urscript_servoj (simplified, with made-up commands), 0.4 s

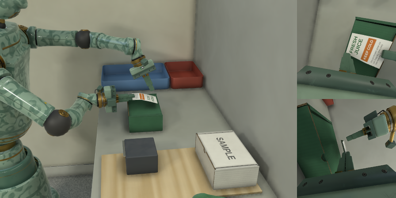R joints 67 22 -91 101 -10 -88 33, 615 -31 127, 99 12 -1, 1 1 100, 0. L joints 97 5 -84 51 97 -80 -18, 708 11 148, 39 -20 -90, -92 -7 -38, 0. Torso joints 249. Base. Camera 555 -1325 714, 9 90 -42, 99 -11 -1
right: servoj([1.1728, 0.3874, -1.5857, 1.7591, -0.1706, -1.5418, 0.5684])
right: rq_move(255)
left: servoj([1.7002, 0.0820, -1.4691, 0.8871, 1.6927, -1.3879, -0.3158])
left: rq_move(255)
set_torso([0.249])
set_base([0.000, 0.000, 0.0000])

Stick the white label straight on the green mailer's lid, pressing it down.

right: servoj([1.1588, 0.3521, -1.5978, 1.7156, -0.1961, -1.5430, 0.5893])
left: servoj([1.6977, 0.0172, -1.4658, 0.7954, 1.6802, -1.3650, -0.3501])
set_base([0.000, 0.000, -0.0001])
